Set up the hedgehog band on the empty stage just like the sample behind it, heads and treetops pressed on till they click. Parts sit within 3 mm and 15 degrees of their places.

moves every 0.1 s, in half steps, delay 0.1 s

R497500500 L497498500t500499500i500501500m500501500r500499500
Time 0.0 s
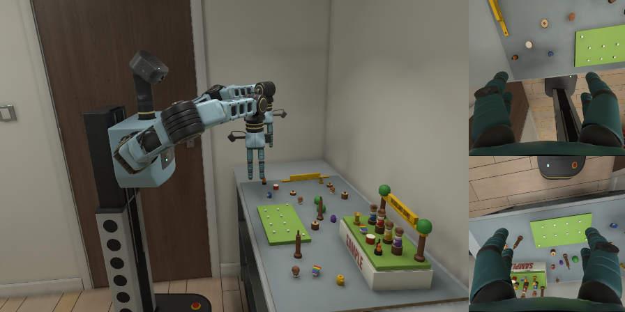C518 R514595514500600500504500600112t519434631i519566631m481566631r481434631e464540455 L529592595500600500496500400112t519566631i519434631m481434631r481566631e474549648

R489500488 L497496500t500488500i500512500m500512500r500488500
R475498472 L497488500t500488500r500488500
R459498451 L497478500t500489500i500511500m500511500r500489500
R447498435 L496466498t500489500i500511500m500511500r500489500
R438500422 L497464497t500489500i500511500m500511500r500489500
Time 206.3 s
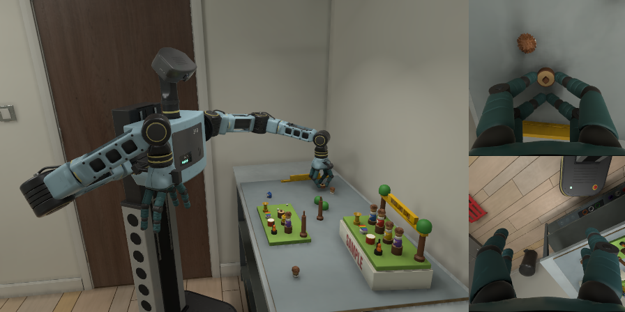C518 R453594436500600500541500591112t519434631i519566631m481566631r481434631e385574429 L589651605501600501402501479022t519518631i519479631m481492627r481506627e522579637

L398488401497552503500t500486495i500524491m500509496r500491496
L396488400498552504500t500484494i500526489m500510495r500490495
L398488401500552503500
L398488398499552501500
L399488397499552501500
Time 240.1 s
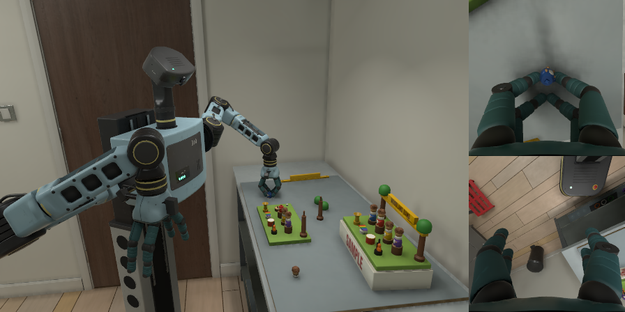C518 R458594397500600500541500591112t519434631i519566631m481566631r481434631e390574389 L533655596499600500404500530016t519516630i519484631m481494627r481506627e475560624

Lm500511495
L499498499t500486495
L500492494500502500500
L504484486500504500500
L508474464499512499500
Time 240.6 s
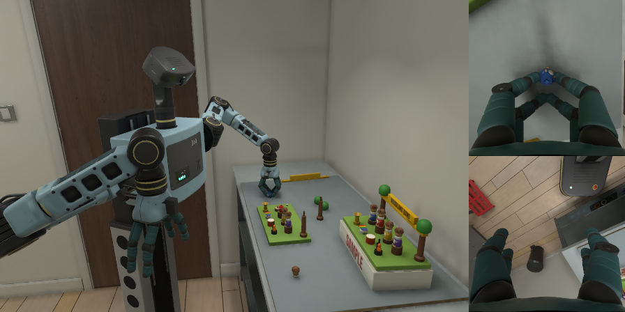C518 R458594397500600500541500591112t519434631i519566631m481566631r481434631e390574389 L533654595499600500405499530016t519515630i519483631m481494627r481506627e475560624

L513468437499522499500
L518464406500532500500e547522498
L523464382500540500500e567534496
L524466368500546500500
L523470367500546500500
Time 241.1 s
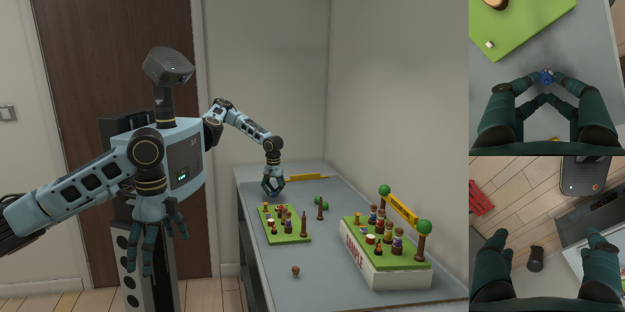C518 R458594397500600500541500591112t519434631i519566631m481566631r481434631e390574389 L536648580500600500411500546016t519515630i519483631m481494627r481506627e482563624

L516478380500542500500
L511488401499534499500
L505498434499522499500
L503504462499512499500
hold
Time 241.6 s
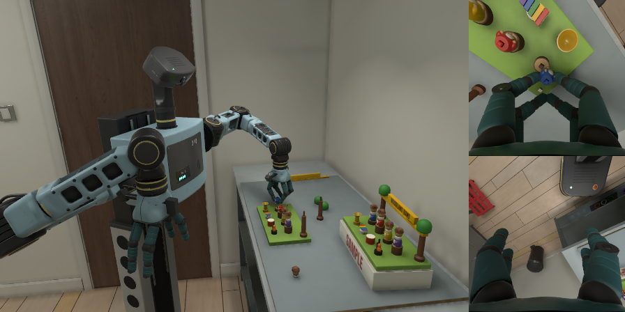C518 R458595397500600500541500591112t519434631i519566631m481566631r481434631e390574389 L540644557500600501428500569016t519515630i519483631m481494627r481506627e500571619

L499504496
hold
hold
hold
hold
hold
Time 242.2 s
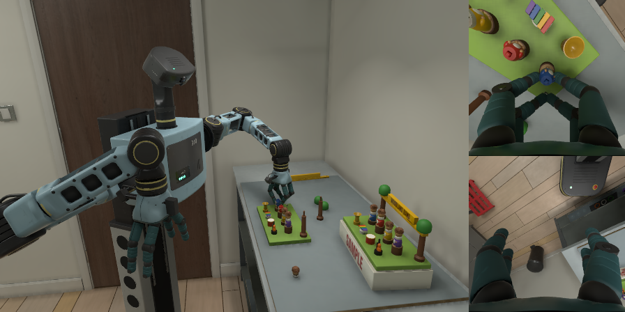C518 R458595397500600500541500591112t519434631i519566631m481566631r481434631e390574389 L540645554500600500429500571016t519515630i519483631m481494627r481506627e502571618

L499500501500504500500
L499504501500508500500
L499508501500510500500
L499510501
L499510501
L499510501
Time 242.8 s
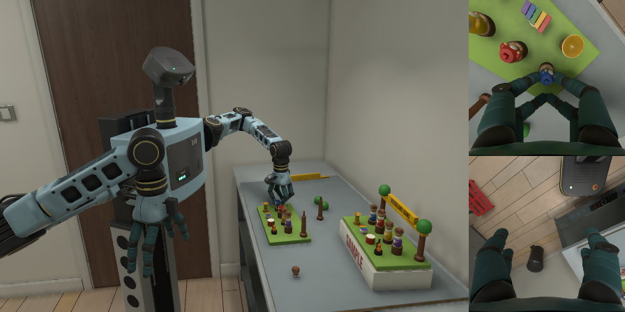C518 R458595397500600500541500591112t519434631i519566631m481566631r481434631e390574389 L540646554500600500433500574016t519515630i519483631m481494627r481506627e502572618

L499510501
L499510501
L499508501
hold
L499498501
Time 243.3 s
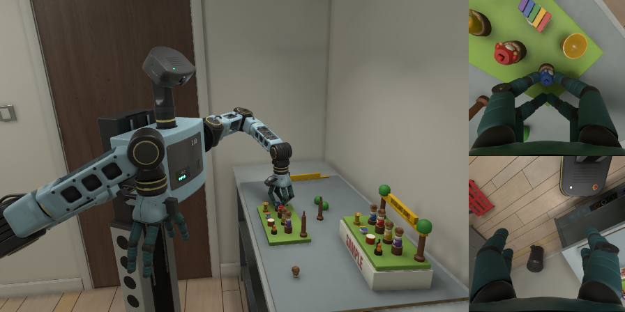C518 R458594397500600500541500591112t519434631i519566631m481566631r481434631e390574389 L540648555500600500433500574016t519515630i519483631m481494627r481506627e503572618

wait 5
Lt500492497i500514495m500506497r500494497
Lt500499500i500501500m500501500r500499500
Lt500502500i500498500m500498500r500502500
Lt500504500i500496500m500496500r500504500
Lt500508500i500493500m500489501r500511501
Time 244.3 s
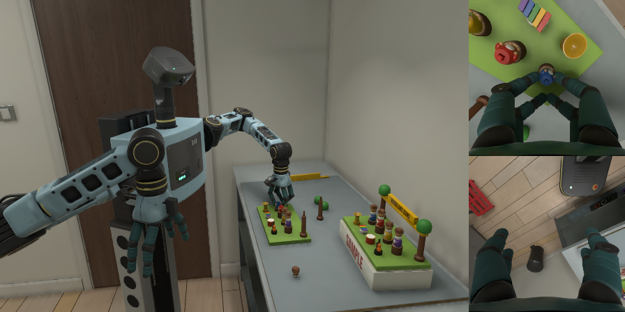C518 R458594397500600500541500591112t519434631i519566631m481566631r481434631e390574389 L540648555500600500433500574019t519517631i519482631m481493628r481507628e503572618

Lt500508500i500493499m500487502r500513502
Lt500504501i500496500m500488503r500512503
Lt500501500i500499500m500492502r500508502
L497498500m500495501r500505501
Lm500497501
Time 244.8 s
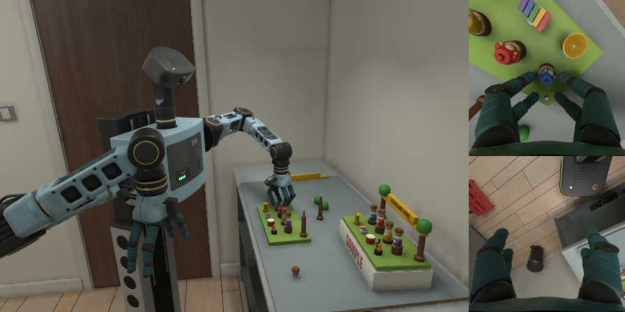C518 R458595397500600500541500591112t519434631i519566631m481566631r481434631e390574389 L540648555500600500433500574034t519525631i519475631m481478630r481522630e503572618

L499492501
L499482501
L506468497500502500500
L522450494503506497500
L549440486506514495500r500501501
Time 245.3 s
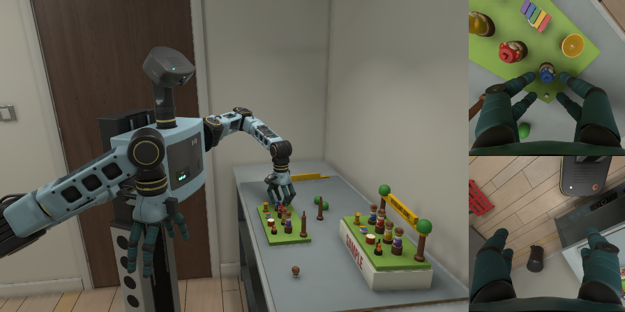C518 R458594397500600500541500591112t519434631i519566631m481566631r481434631e390574389 L541644554500600500434500575033t519524631i519475631m481476631r481524631e503572618

L581434476511522488500
L610436463512530484500
L631440457512536478500
L641448454513540475500
L646464452513540472500
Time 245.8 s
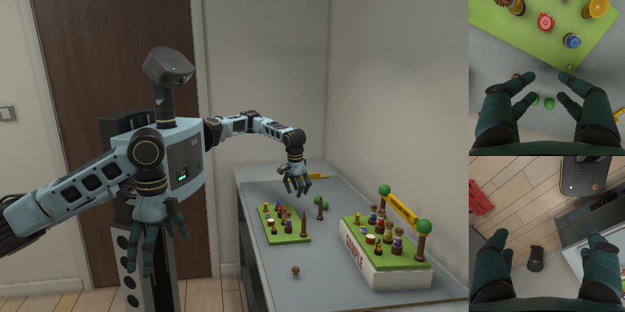C518 R458594397500600500541500591112t519434631i519566631m481566631r481434631e390574389 L559632549509599506447500585033t519524631i519475631m481476631r481525631e514575611

L646484452513540470500e568514426
L646506452510542469500e558512429
L647524454509542468500e549512432
L647538457507542466500
L647544457505542466500
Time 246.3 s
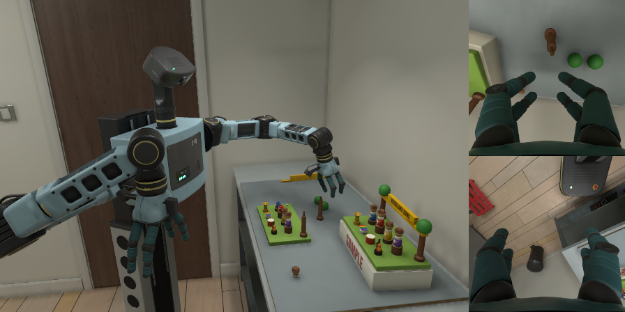C518 R458595397500600500541500591112t519434631i519566631m481566631r481434631e390574389 L595630537532595507478500598033t519524631i519475631m481476631r481525632e530579591

L644546457503542468500
L634550460502540469500
L615556466500536470500
L588560475500528476500
L556564487500518482500
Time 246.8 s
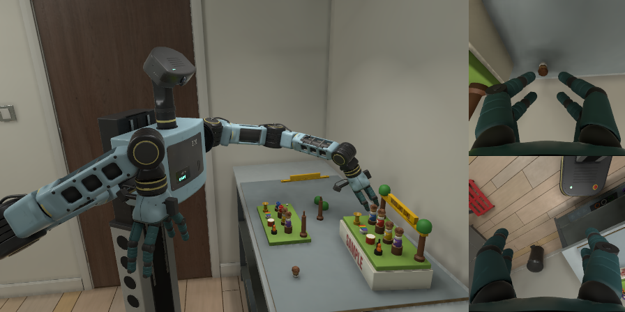C518 R458595397500600500541500591112t519434631i519566631m481566631r481434631e390574389 L624641528550586496507500600033t519524631i519475631m481476631r481525632e536585575

L530560495
L511550501
L503532500
hold
L499506501
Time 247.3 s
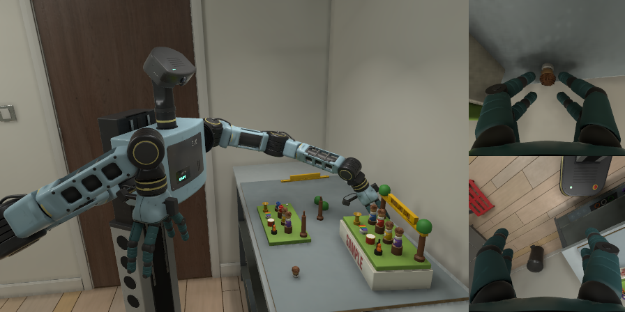C518 R458595397500600500541500591112t519434631i519566631m481566631r481434631e390574389 L630652526555583493512500599033t519524631i519475631m481476631r481525632e536590570

hold
hold
hold
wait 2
Lt500490501i500511500m500511500r500488500
Lt500489501i500512500m500512500r500487500
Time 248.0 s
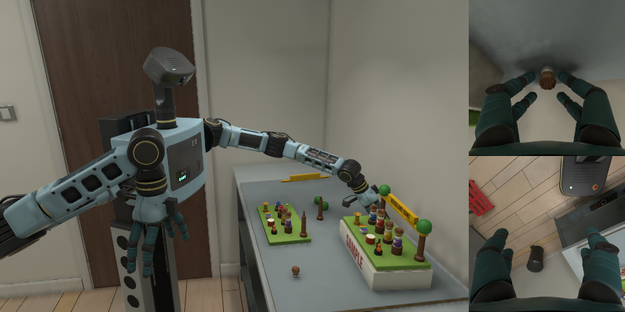C518 R458595397500600500541500591112t519434631i519566631m481566631r481434631e390574389 L630652526555583493512500599033t519524631i519475631m481476631r481525632e536590570

L497498503t500491500i500509500m500508500r500494500
Lt500495498i500508497m500508497r500492497
Lt500491496i500515494m500514494r500486494
Lt500486493i500523489m500520490r500479489
L496496501500502500500r500483491
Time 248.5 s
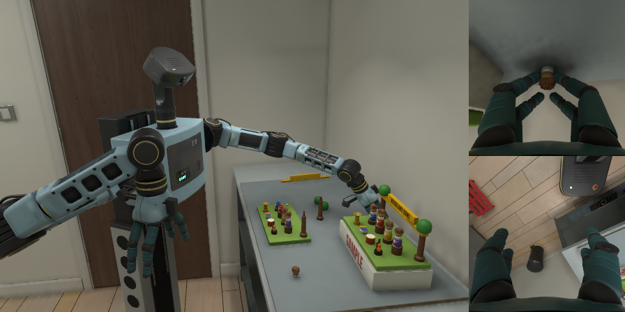C518 R458595397500600500541500591112t519434631i519566631m481566631r481434631e390574389 L630652526555583493512500599014t519515631i519485631m481491629r481510629e536590570

L493486501t500485494i500523489m500514493r500486493
L481470506500508500500t500486494
L460452512500518500500
L430438518500530500500e472468598
L397430526499544501500e454456625
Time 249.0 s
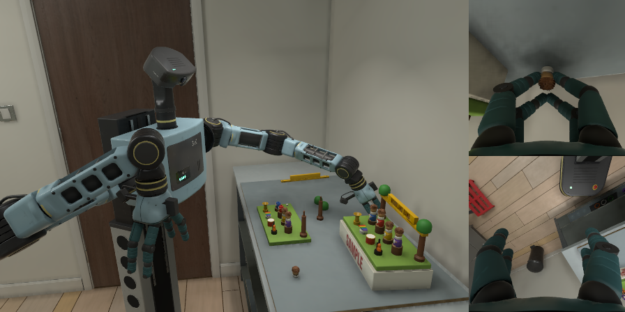C518 R458595397500600500541500591112t519434631i519566631m481566631r481434631e390574389 L626647527555583490519500598013t519514630i519485631m481495628r481506628e534587580

L372426532499554501500
L359426535499562501500
L355428533500564503500
L354432535500566503500
L351442535500566503500
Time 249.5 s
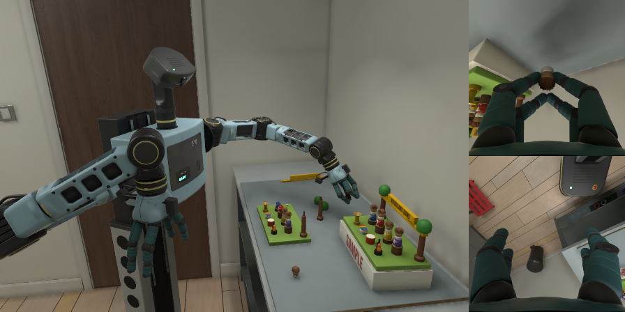C518 R458594397500600500541500591112t519434631i519566631m481566631r481434631e390574389 L598631533547582469556499583013t519514630i519485631m481495628r481506628e517577608

L348460534500568503500
L344482536500568503500
L342506537500570503500
L342522537500570503500
L345532537500570503500
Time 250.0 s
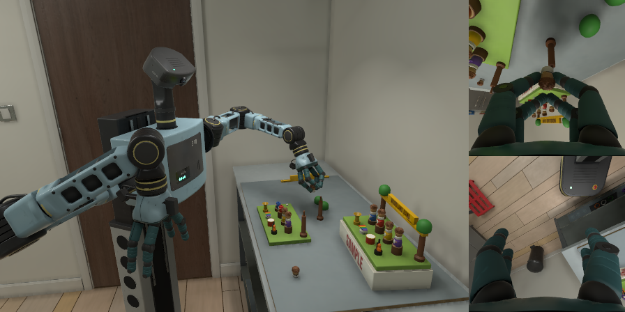C518 R458594397500600500541500591112t519434631i519566631m481566631r481434631e390574389 L565626541527583451589499546013t519514630i519485631m481495628r481506628e494567622

L357538535498564504500
L381540529497552503500e434484511
L414540521499538501500
L450534513500522503500
L476526506500512503500
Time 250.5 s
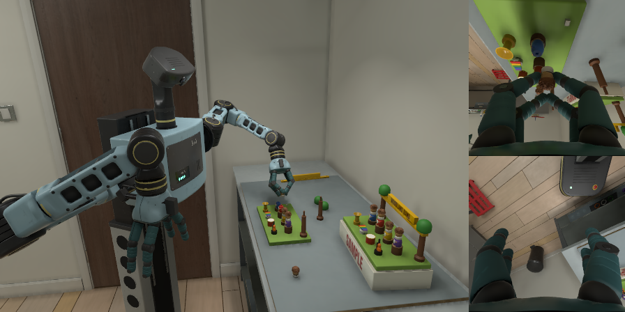C518 R458594397500600500541500591112t519434631i519566631m481566631r481434631e390574389 L539634547506583444600499509013t519514630i519485631m481495628r481506628e480563624

hold
L496506501
hold
hold
hold
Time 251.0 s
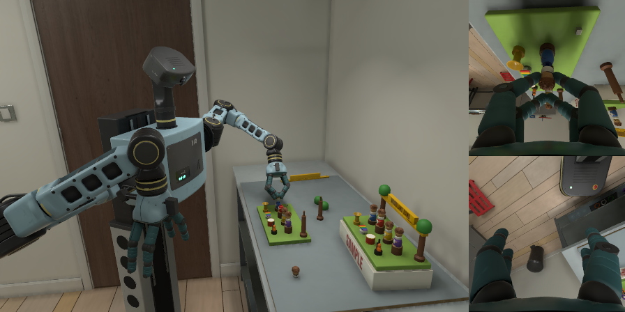C518 R458594397500600500541500591112t519434631i519566631m481566631r481434631e390574389 L537637548503583444600500506012t519514630i519485631m481495628r481506628e480563624

Lt500487495i500524489
hold
hold
L500500500500498500500
L500504497500494500500
L502508496500492500500
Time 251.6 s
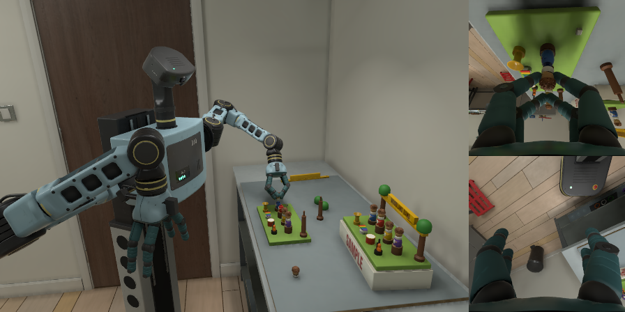C518 R458594397500600500541500591112t519434631i519566631m481566631r481434631e390574389 L537637548503583444600500506012t519514631i519486631m481495628r481506628e481563624

L500512497
L500514500
L499514501
L499514501
L500516500
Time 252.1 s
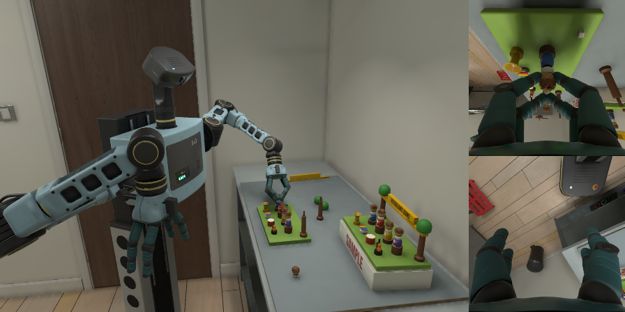C518 R458594397500600500541500591112t519434631i519566631m481566631r481434631e390574389 L537639547505583444600500509012t519514631i519486631m481495628r481506628e482564624

L500514500
hold
L499508501
L500500503
hold
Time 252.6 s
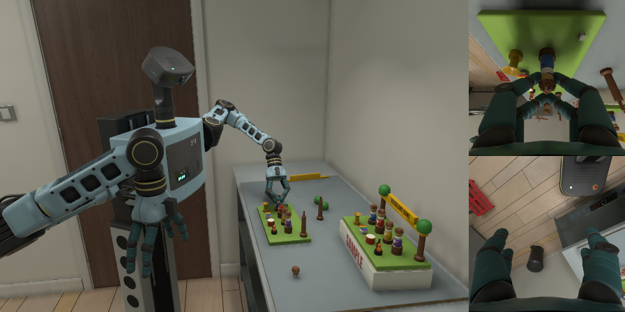C518 R457595397500600500541500591112t519434631i519566631m481566631r481434631e390574389 L537640547505583444600500509010t519514630i519487630m481495628r481506628e482564624

hold
hold
hold
hold
L499500501
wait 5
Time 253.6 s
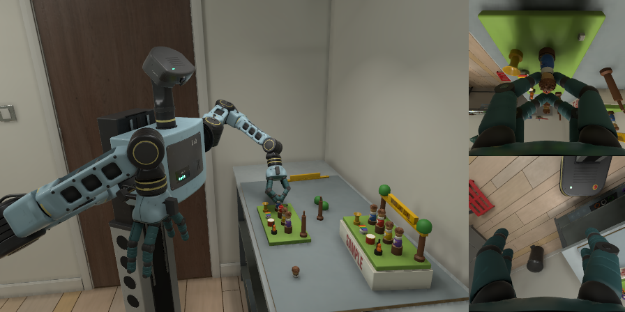C518 R458594397500600500541500591112t519434631i519566631m481566631r481434631e390574389 L537640547505583444600500509010t519514630i519487630m481495628r481506628e482564624

hold
Lm500513493r500487493
Lt500491497i500516492m500508495r500491495
Lt500497499i500505498m500501499r500499499
Lt500501500i500499500m500497500r500503500
Lt500503500i500497500m500495500r500506500
Lt500505500i500495500m500492501r500508501
Lt500509500i500491500m500487502r500513502
Lt500507500i500493500m500488502r500511502
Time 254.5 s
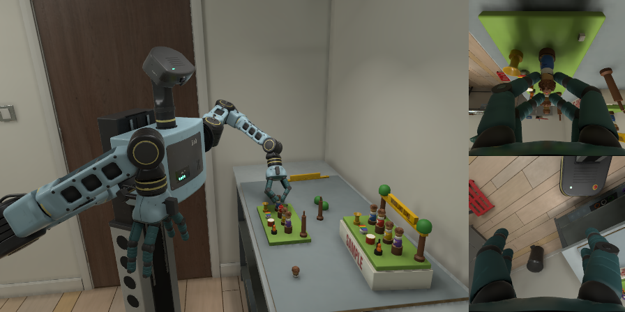C518 R458594397500600500541500591112t519434631i519566631m481566631r481434631e390574389 L537640547505583444600500509023t519520630i519481631m481486629r481515629e482564624

Lt500503500i500496500m500491502r500509502
hold
Lt500499501
L500494500
L499486501
L497474500
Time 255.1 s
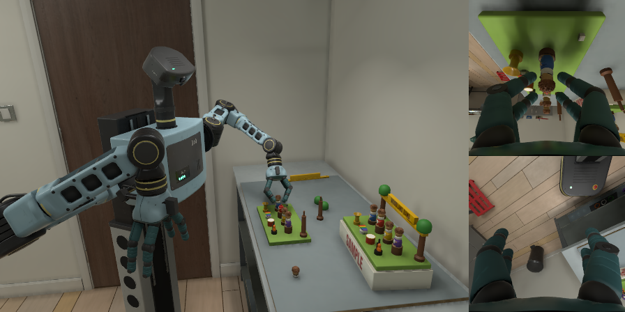C518 R458594397500600500541500591112t519434631i519566631m481566631r481434631e390574389 L537640547505583444600500509030t519523631i519477631m481477631r481523631e482564624

L500454500501498499500
L506438497503496500500
L522430491508490500500
L542434484517482504500
L569450473528470507500
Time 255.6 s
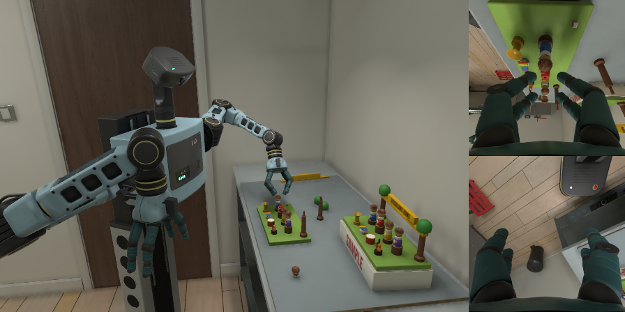C518 R458594397500600500541500591112t519434631i519566631m481566631r481434631e390574389 L539629547507585447599500513030t519523631i519477631m481477631r481523631e481563624

L597468464536458510500
L617482459543448512500
L627490456544444517500
L627500456544444519500
L618512458541446522500e646552372
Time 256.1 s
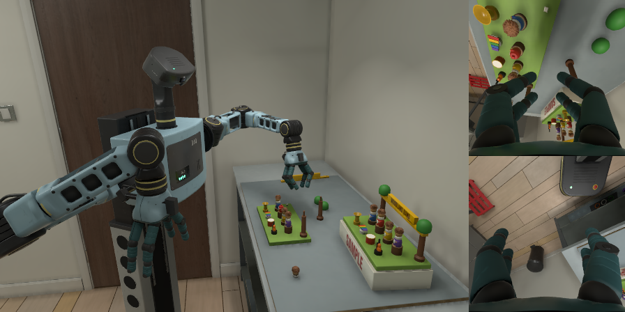C518 R458594397500600500541500591112t519434631i519566631m481566631r481434631e390574389 L562623540509597477590502544030t519523631i519477631m481477631r481523631e514575611

L595530465536454519500
L569546475528466516500
L542562487518480508500
L520574495
L506582500504496499500
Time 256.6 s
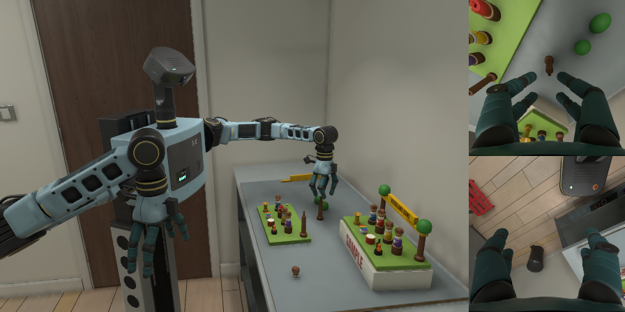C518 R458595397500600500541500591112t519434631i519566631m481566631r481434631e390574389 L579632534499600499574501567030t519523631i519477631m481477631r481523631e529581592

L501584501
L499580501
L499570501
L499552501
L497536503
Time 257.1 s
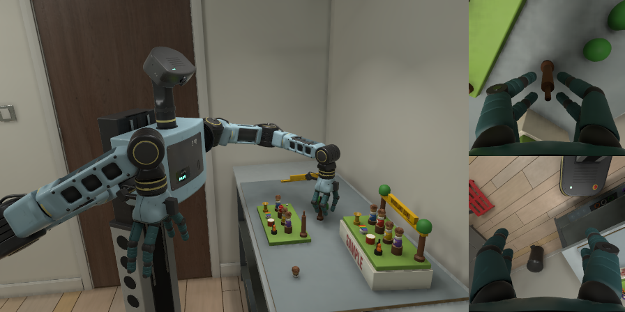C518 R458595397500600500541500591112t519434631i519566631m481566631r481434631e390574389 L580649534500600500573500568030t519523631i519477631m481477631r481523631e529587590

L497518503
L499508501
hold
hold
hold
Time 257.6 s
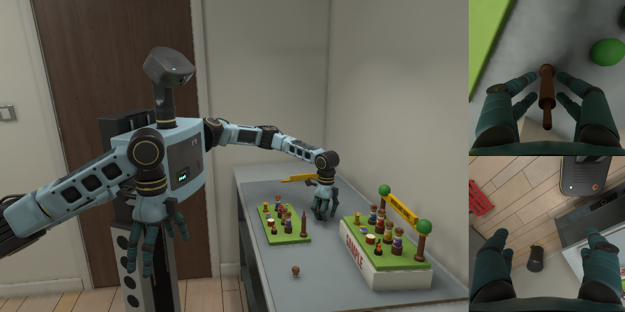C518 R458595397500600500541500591112t519434631i519566631m481566631r481434631e390574389 L580652534500600500573500568030t519523631i519477631m481477631r481523631e529587590

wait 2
Lt500494499i500504500m500504500r500495500
hold
Lt500495500i500504500m500504500
L497500503t500496500i500504500m500504500r500495500
Lt500496500i500504500m500504500
Lt500495500i500504500m500504500r500495500
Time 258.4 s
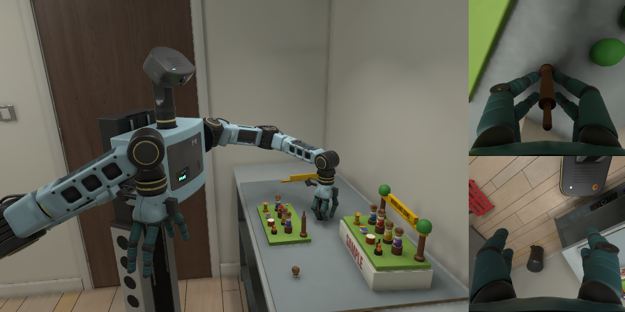C518 R458595397500600500541500591112t519434631i519566631m481566631r481434631e390574389 L580652534500600500573500568016t519515631i519483631m481483631r481517631e529587591

Lt500496500i500504500m500504500r500495500
Lt500501500i500499500m500504500r500495500
Lm500504500r500496500
Lm500504500
Lt500493498i500510497m500506498r500493497
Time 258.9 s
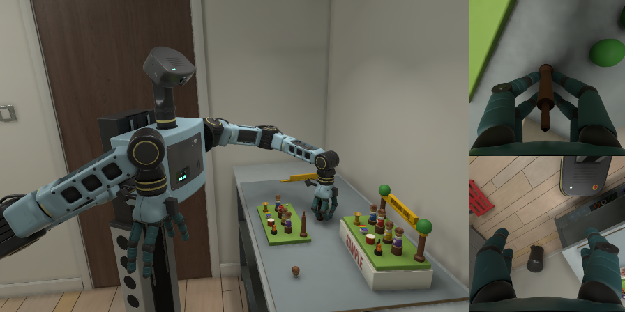C518 R458595397500600500541500591112t519434631i519566631m481566631r481434631e390574389 L580652534500600500573500568016t519515631i519483631m481488631r481511631e529587591

Lt500487495i500518493m500513493r500486493
L499496501t500484493i500523489m500518490r500481489
L496492504500498500500i500522490m500515492r500485492
L488484511500492500500i500523490
L472476525500480500500
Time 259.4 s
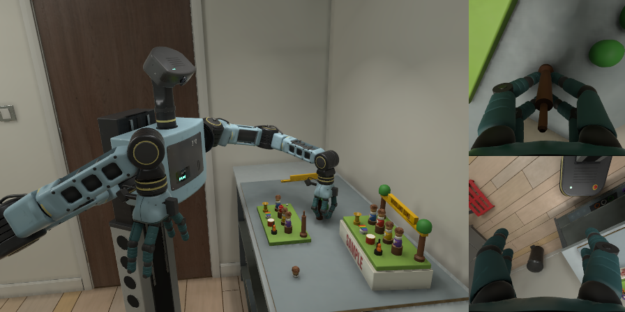C518 R458595397500600500541500591112t519434631i519566631m481566631r481434631e390574389 L579652534500600500573500568010t519511630i519485630m481494628r481505628e529587591

L454472544500466500500
L433472563499452501500
L417472578499440501500
L408474586499434501500
L408478586500434503500
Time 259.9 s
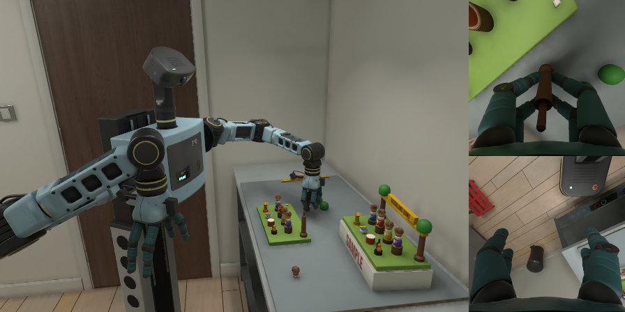C518 R458595397500600500541500591112t519434631i519566631m481566631r481434631e390574389 L567646546501600500548500588010t519511630i519485631m481494628r481505628e521583603

L417486575500442503500
L432496562500454503500
L455504540500470503500
L475510523500484503500
L488508511501492501500
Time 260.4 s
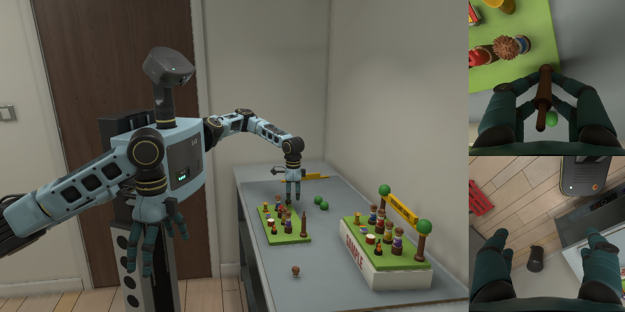C518 R458594397500600500541500591112t519434631i519566631m481566631r481434631e390574389 L552645560500600500514500599010t519511630i519485631m481494628r481505628e505572617

hold
hold
hold
hold
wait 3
L500500500
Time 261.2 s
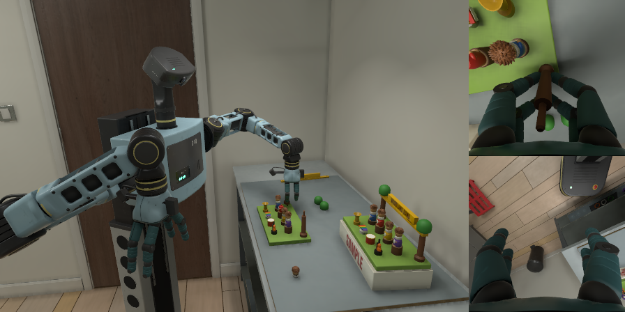C518 R458594397500600500541500591112t519434631i519566631m481566631r481434631e390574389 L552645560500600500512500599010t519511630i519485631m481494628r481505628e504572617

L500504500
L501508501
L499510501
L499510501
L497510500
L499498501
